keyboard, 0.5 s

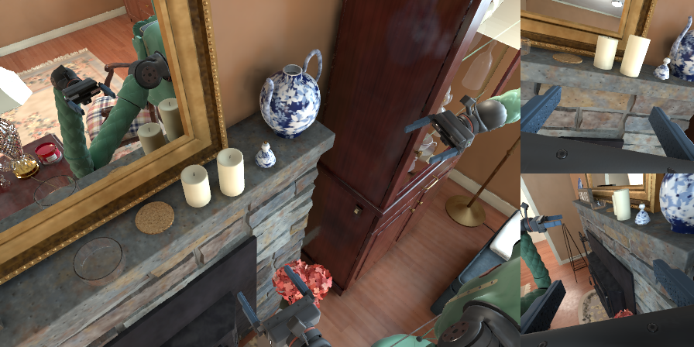R 454 742 727, -92 22 -32, -34 -4 94, 110. L 19 780 332, -53 8 85, 85 2 53, 110. Camera 2219, 1 77 64, 100 -1 0

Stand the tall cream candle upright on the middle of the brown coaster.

R> f44 L> f44
